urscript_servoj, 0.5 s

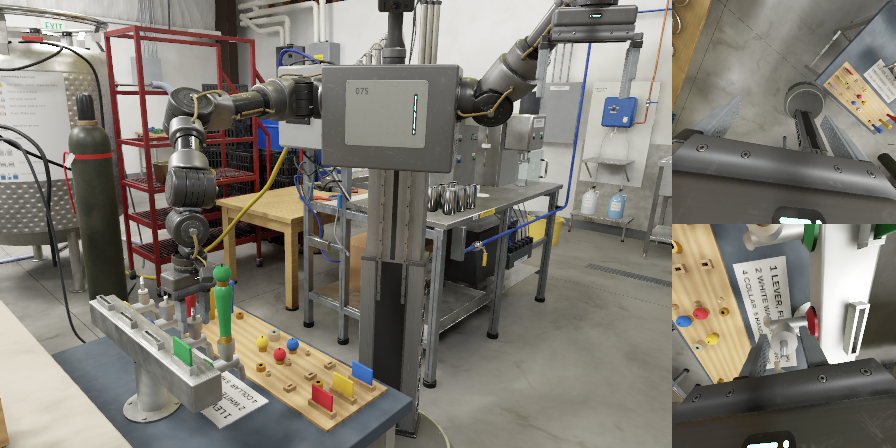R joints 86 24 -125 69 -54 9 -110, 594 -291 195, 0 0 -100, 94 -34 0, 42. L joints -29 147 38 90 -84 47 126, 493 397 671, 0 0 -100, 0 -100 0, 110. Torso joints 917. Base. Camera 1350 267 655, -92 -30 -26, -31 95 1
servoj([1.5025, 0.4208, -2.1877, 1.2129, -0.9404, 0.1513, -1.9277]) # right
rq_move(158) # right
servoj([-0.5029, 2.5595, 0.6657, 1.5624, -1.4587, 0.8221, 2.1916]) # left
rq_move(0) # left
set_torso([0.917])
set_base([0.000, 0.000, 0.0000])

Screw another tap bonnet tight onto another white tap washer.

servoj([1.3930, 0.4656, -1.9132, 1.1544, -1.1211, 0.0210, -0.9743]) # right
set_base([0.000, 0.000, -0.0003])
